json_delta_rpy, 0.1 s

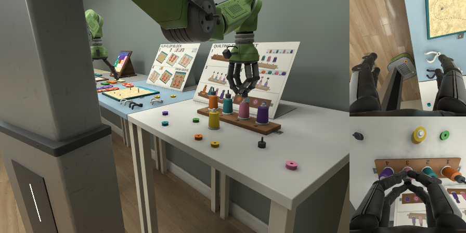R 432 -217 123, 0 0 -100, 31 95 0, 0, tips 19 -7 146, 18 6 146, -18 8 146, -18 -9 146. L 361 442 136, 0 0 -100, 86 -52 0, 126, tips 18 74 147, 18 -74 147, -18 -74 147, -18 74 147. Base. Camera -327 -481 297, 77 56 -32, 58 -82 -5

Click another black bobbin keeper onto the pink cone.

{"right": {"position": {"x": 0.1, "y": -0.3, "z": -2.1}}}
